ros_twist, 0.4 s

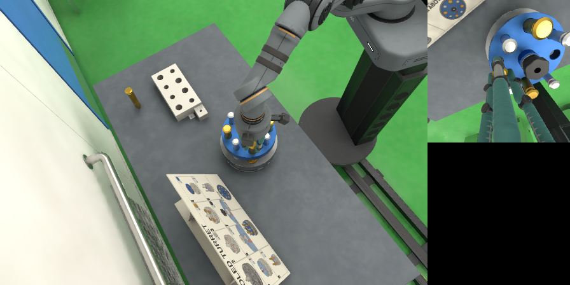R 598 268 187, 0 0 -100, 50 -87 0, 30. Base. Camera 729 669 1122, -1 -43 -90, -96 25 -11

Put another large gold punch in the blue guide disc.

twist: {linear: {x: 0.000, y: 0.002, z: -0.007}, angular: {x: 0.00, y: 0.00, z: 0.00}}
gripper: {position: 0.040}
cmd_vel: {linear: {x: 0.000, y: 0.000}, angular: {z: 0.000}}
